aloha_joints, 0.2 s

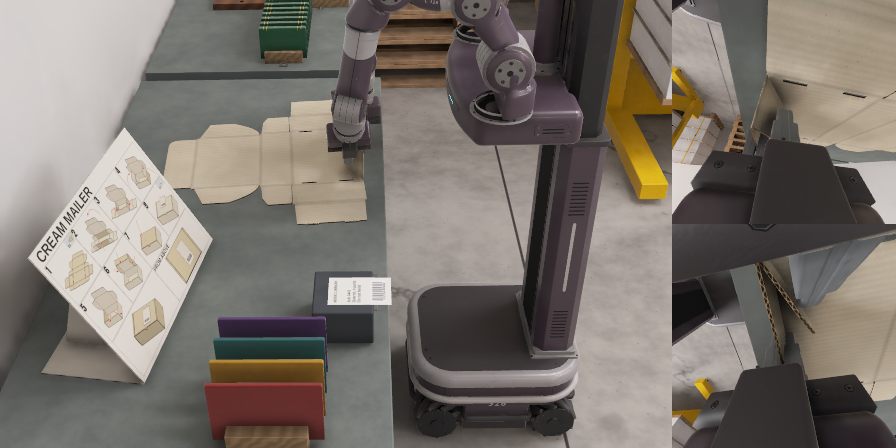R joints -34 55 -12 124 -1 12 -59, 356 10 35, 1 0 -100, 100 8 1, 7. L joints 2 28 39 103 76 32 20, 384 82 53, 3 -52 -85, 100 9 -1, 0. Torso joints 711. Base. Camera 357 1808 1103, 3 -81 -58, -100 -1 -3
[0.029, 0.488, 0.682, 1.796, 1.325, 0.567, 0.355, 0.00, -0.595, 0.962, -0.202, 2.172, -0.018, 0.205, -1.035, 0.08, 0.711, 0.000, 0.000, 0.000]

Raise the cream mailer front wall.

[-0.025, 0.439, 0.741, 1.817, 1.429, 0.559, 0.298, 0.00, -0.593, 0.975, -0.199, 2.163, 0.004, 0.206, -1.058, 0.00, 0.710, 0.000, 0.000, 0.000]
